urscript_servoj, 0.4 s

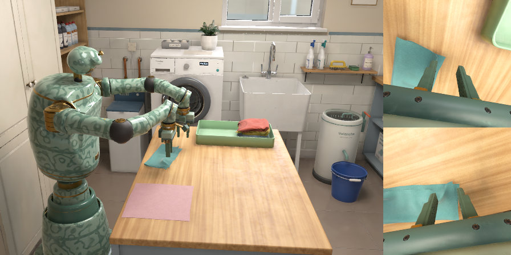R joints 101 27 -88 91 126 -112 -75, 535 -111 77, 1 0 -100, -8 -100 0, 37. L joints 103 20 -92 75 127 -108 -5, 586 105 78, 1 -1 -100, 100 -6 1, 37. Torso joints 259. Base. Camera 703 -1603 778, -4 93 -36, 100 5 1
servoj([1.7542, 0.4720, -1.5321, 1.5869, 2.1916, -1.9494, -1.3145]) # right
rq_move(168) # right
servoj([1.8036, 0.3558, -1.6050, 1.3017, 2.2126, -1.8806, -0.0843]) # left
rq_move(169) # left
set_torso([0.259])
set_base([0.000, 0.000, 0.0000])

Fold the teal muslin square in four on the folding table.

servoj([1.7838, 0.5075, -1.5695, 1.6544, 2.1755, -1.8891, -1.0733]) # right
servoj([1.7851, 0.3268, -1.5750, 1.2642, 2.2184, -1.9104, -0.2173]) # left
set_base([0.000, 0.000, -0.0001])
